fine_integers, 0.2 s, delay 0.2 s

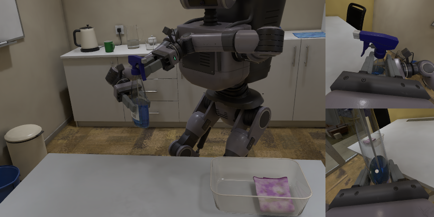R 568 164 140, 5 95 -32, 100 -5 1, 50. L 540 159 263, 95 -10 -31, -11 -99 0, 34. Camera 1066 1029 532, -52 -76 -38, -81 59 -7
56844,16383,14049,-14851,-14173,-10786,5042,54048,15916,26296,24868,-1275,18048,3377

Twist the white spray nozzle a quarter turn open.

56823,16350,14118,-14860,-14163,-10792,4463,52587,15677,29902,25448,-2375,14716,3377
